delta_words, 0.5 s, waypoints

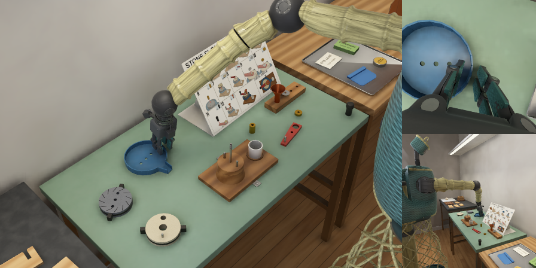R -180 1269 1294, -13 98 16, 77 -1 64, 31. Base. Camera 1299, -2 69 73, 100 3 0

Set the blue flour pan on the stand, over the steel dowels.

R right 1 up 1 near 1 tipaway 0 close 31 B500500500
